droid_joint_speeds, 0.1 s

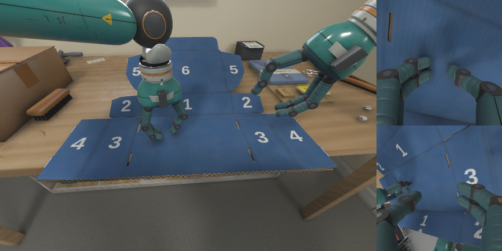R joints 45 61 -39 107 -96 65 -31, 464 -177 870, 17 50 -85, -22 -82 -53, 53, tips 0 -36 145, 12 34 146, -12 35 147. L joints 73 32 -73 83 -110 79 -6, 469 58 769, 1 -1 -100, 31 -95 1, 23, tips 0 21 145, 12 -20 146, -12 -19 146. Torso joints 477. Base. Head 0 42. Camera 191 0 1038, 74 0 -67, 0 -100 0

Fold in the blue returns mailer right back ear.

[0.08, -0.36, 0.07, -1.32, 0.59, 0.01, -2.34, 0.57, 0.000, 0.000, 0.000, 0.000, 0.000, 0.000, 0.000, 0.000, 0.000, 0.00, 0.01, 0.00, 0.01, 0.01, 0.01, 0.00, 0.72, 0.000, 0.000, 0.000, 0.000, 0.000, 0.000, 0.000, 0.000, 0.000, 0.000, 0.000, 0.000, 0.00, 0.00, 0.00]
